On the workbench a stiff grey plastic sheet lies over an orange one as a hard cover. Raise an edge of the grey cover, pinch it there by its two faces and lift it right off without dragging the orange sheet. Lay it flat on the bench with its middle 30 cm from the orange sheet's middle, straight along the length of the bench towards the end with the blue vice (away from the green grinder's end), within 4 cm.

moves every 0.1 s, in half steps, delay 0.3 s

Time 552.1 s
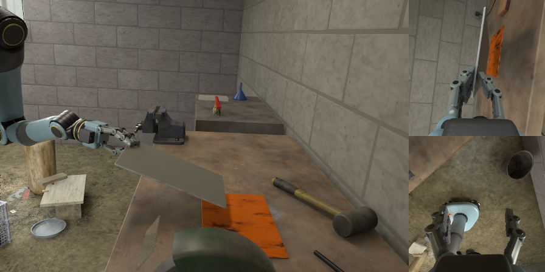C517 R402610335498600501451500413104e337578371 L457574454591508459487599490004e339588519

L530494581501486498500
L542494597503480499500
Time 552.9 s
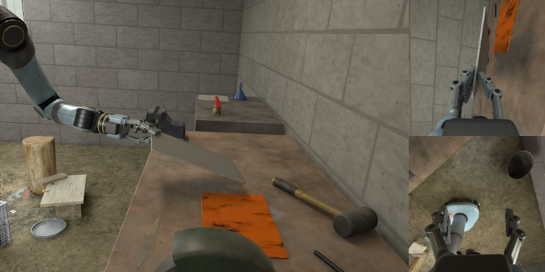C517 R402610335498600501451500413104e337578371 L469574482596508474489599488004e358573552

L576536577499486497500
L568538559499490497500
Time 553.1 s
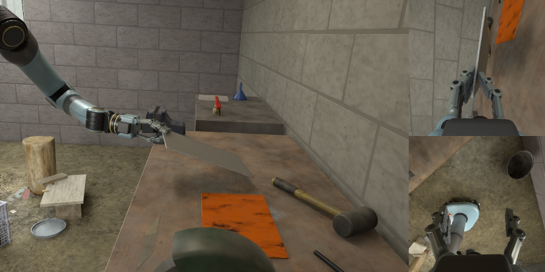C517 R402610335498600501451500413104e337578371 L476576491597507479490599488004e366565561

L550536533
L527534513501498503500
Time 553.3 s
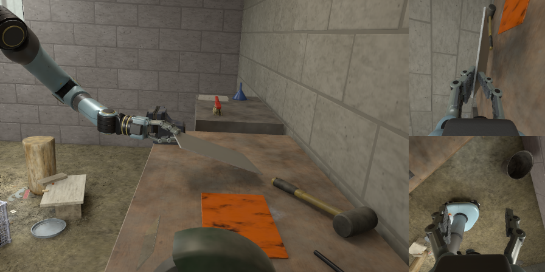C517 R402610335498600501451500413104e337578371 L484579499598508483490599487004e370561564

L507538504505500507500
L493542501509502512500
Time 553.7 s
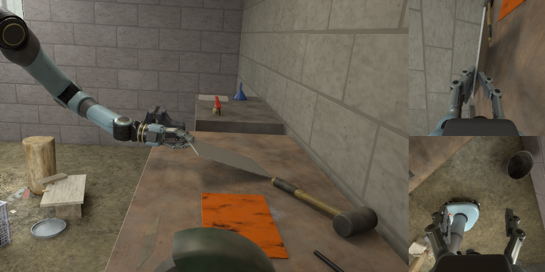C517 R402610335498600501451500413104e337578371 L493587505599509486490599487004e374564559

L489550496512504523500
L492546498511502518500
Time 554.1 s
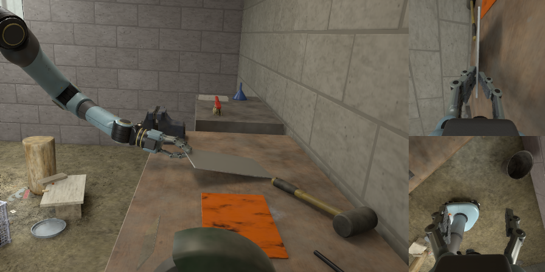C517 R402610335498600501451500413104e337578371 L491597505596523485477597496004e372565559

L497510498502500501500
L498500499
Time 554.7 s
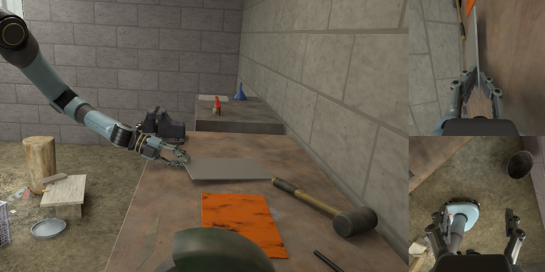C517 R402610335498600501451500413104e337578371 L490603504595529486471596501004e371569556

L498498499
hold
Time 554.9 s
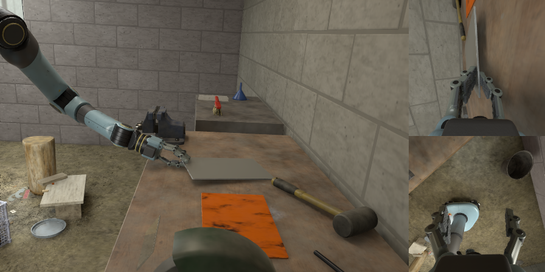C517 R402610335498600501451500413104e337578371 L490604505594529485470596501004e371568556

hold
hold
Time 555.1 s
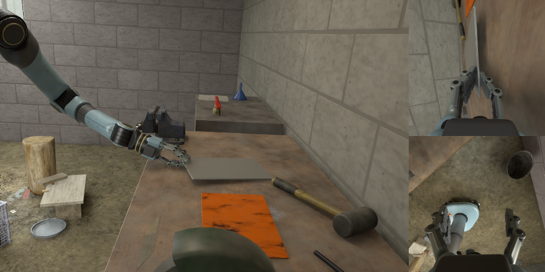C517 R402610335498600501451500413104e337578371 L490604505594530485470595501004e371568556

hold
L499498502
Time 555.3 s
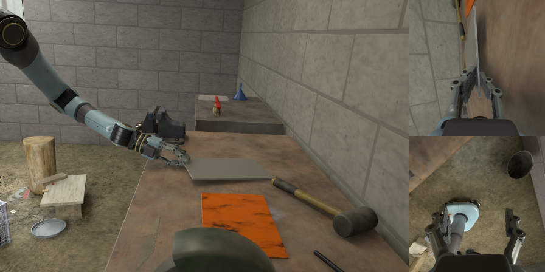C517 R402610335498600501451500413104e337578371 L490603504594530486470595501004e371568556

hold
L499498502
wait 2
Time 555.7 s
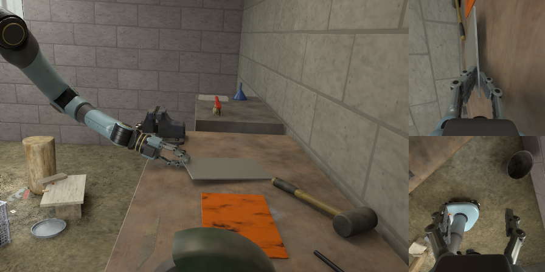C517 R402610335498600501451500413104e337578371 L490603505594530485470595501004e371568556

L502494501506500510514
L504490500511500522530
L510488499511496534500
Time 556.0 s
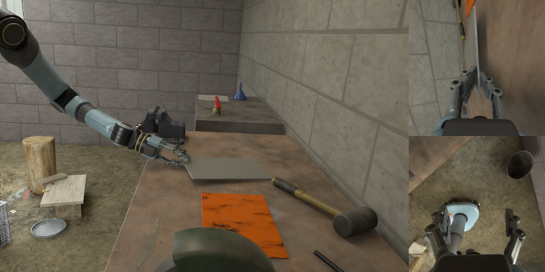C517 R402610335498600501451500413104e337578371 L490603505594530485470595501004e372568556

L511490497509494542531
L514492496506494547500
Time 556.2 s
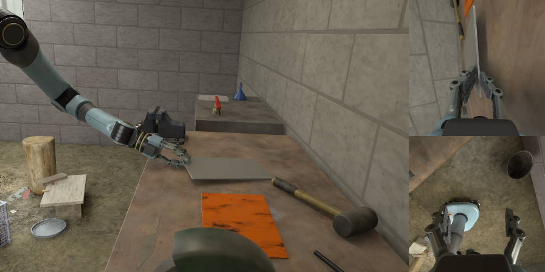C517 R402610335498600501451500413104e337578371 L490603505593534486466594503013e372567557

L512496495504496550510
L508500493504500550500
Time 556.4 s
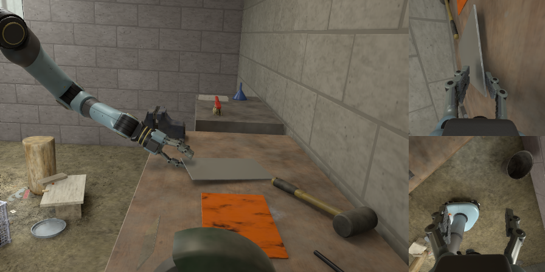C517 R402610335498600501451500413104e337578371 L492602505588546489454589506039e376565558

L502504492504502546500
L496504491504504541500
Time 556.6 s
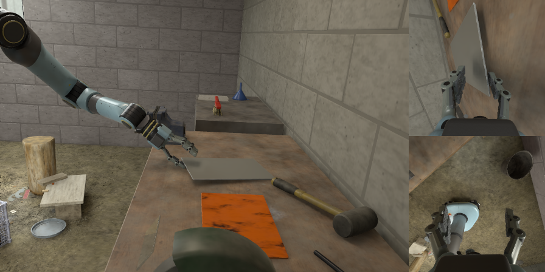C517 R402610335498600501451500413104e337578371 L493601504579560492440580507052e382563557

L491504492504504534500
L484500491502506524500
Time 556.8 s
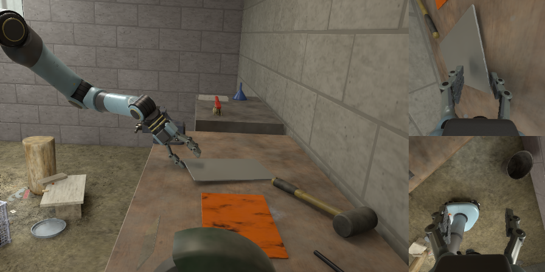C517 R402610335498600501451500413104e337578371 L494602504567573493427568508056e388562555

L477494492502504517500
L471472491502504508500
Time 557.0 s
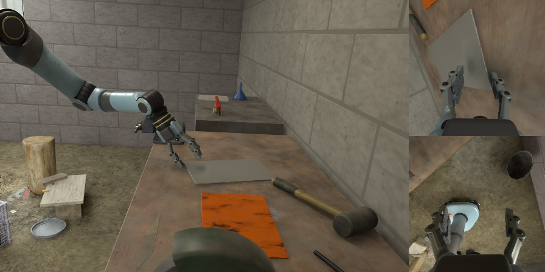C517 R402610335498600501451500413104e337578371 L493602503557582493418557510056e393563551

L469450490501504503500
L471432491
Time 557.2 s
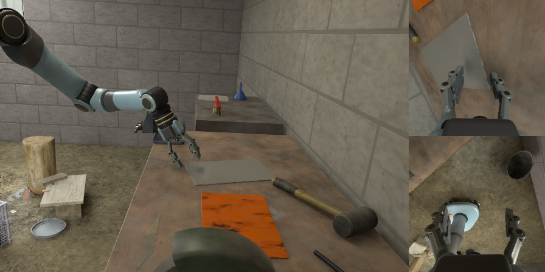C517 R402610335498600501451500413104e337578371 L492602502550586493415550512056e396563548

L474424492501502498500
L481428494
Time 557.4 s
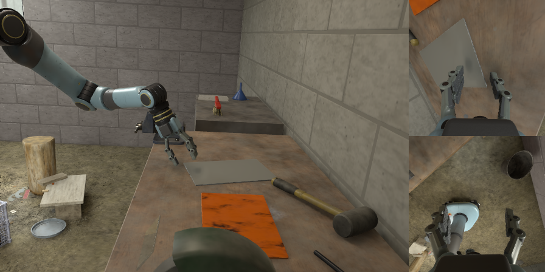C517 R402610335498600501451500413104e337578371 L488599501548588493414548514056e396562549

L486442497499498497500
L492466498
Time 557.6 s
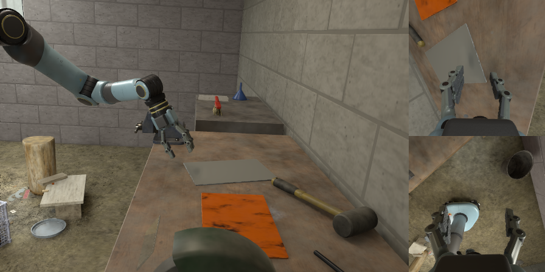C517 R402610335498600501451500413104e337578371 L485592500548587493414548515056e397558553

hold
L500498500
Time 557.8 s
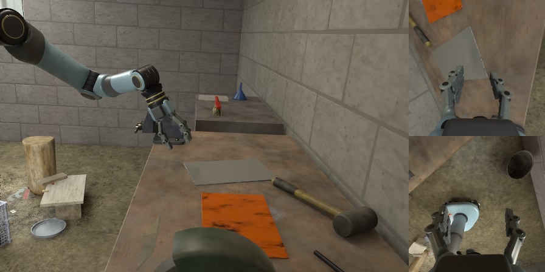C517 R402610335498600501451500413104e337578371 L484585500549587493414549515056e398553556

hold
hold
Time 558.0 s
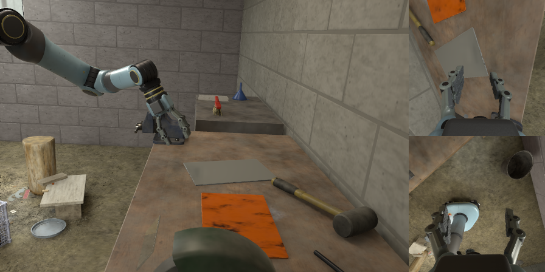C517 R402610335498600501451500413104e337578371 L483582499549587493414550514056e399550558

hold
hold
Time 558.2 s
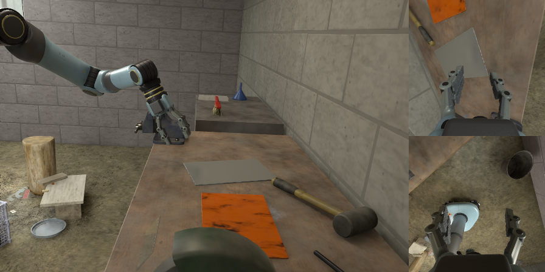C517 R402610335498600501451500413104e337578371 L483582499549587493414550514056e399550558

hold
hold
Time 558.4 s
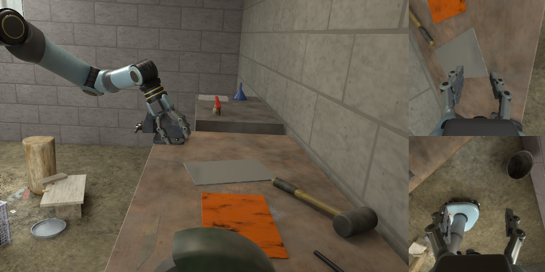C517 R402610335498600501451500413104e337578371 L483582499549587493414550514056e399550558

hold
hold
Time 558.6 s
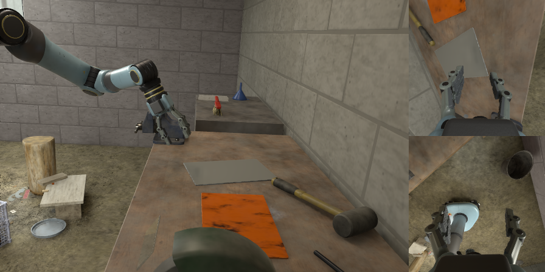C517 R402610335498600501451500413104e337578371 L483582499549587493414550514056e399550558

hold
hold
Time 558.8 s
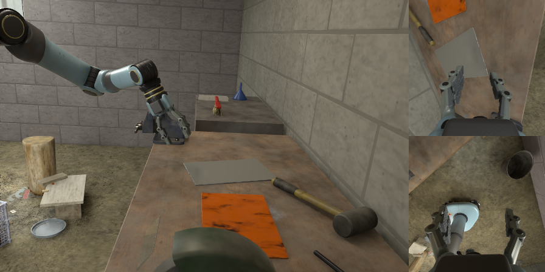C517 R402610335498600501451500413104e337578371 L483582499549587493414550514056e399550558

done
